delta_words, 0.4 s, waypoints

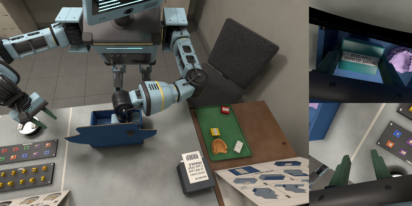R -413 651 315, 29 95 -7, -61 12 -78, 40. L -91 732 303, 3 99 -14, -99 1 -12, 69. Base. Camera 1607, 3 84 54, 100 -4 0

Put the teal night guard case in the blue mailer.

R right 0 L down 38 tipaway 0 close 23 B500500500
